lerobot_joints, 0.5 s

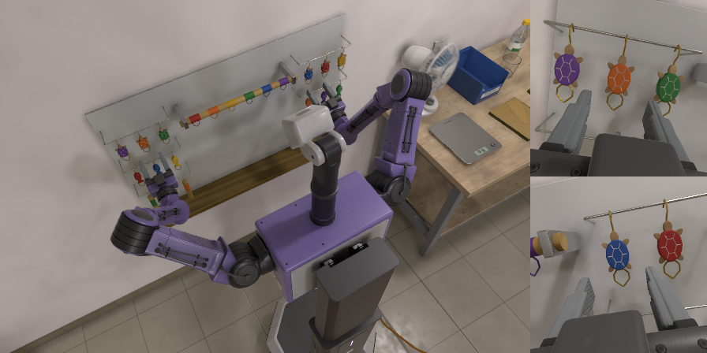R joints 151 31 -4 130 -54 98 -47, 570 -317 433, 97 -1 25, -1 -100 0, 60. L joints 153 42 -6 127 -60 88 -45, 580 345 433, 97 -2 26, -2 -100 0, 60. Torso joints 786. Base. Camera -372 308 1445, 55 -21 -81, -47 -88 -9
{"right_j1.pos": 151.1, "right_j2.pos": 30.7, "right_j3.pos": -4.4, "right_j4.pos": 130.5, "right_j5.pos": -53.7, "right_j6.pos": 98.3, "right_j7.pos": -46.9, "right_grip.pos": 64, "left_j1.pos": 153.4, "left_j2.pos": 41.7, "left_j3.pos": -6.3, "left_j4.pos": 126.5, "left_j5.pos": -59.6, "left_j6.pos": 88.4, "left_j7.pos": -45.5, "left_grip.pos": 64, "t1.pos": 785.9, "forward.pos": 0.0, "left.pos": 0.0, "turn_left.pos": 0.0}

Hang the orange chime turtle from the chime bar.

{"right_j1.pos": 151.0, "right_j2.pos": 30.7, "right_j3.pos": -4.3, "right_j4.pos": 130.4, "right_j5.pos": -53.6, "right_j6.pos": 98.3, "right_j7.pos": -46.9, "right_grip.pos": 64, "left_j1.pos": 152.1, "left_j2.pos": 40.6, "left_j3.pos": -4.0, "left_j4.pos": 123.5, "left_j5.pos": -56.9, "left_j6.pos": 85.7, "left_j7.pos": -43.5, "left_grip.pos": 64, "t1.pos": 785.9, "forward.pos": 0.0, "left.pos": 0.0, "turn_left.pos": 0.0}
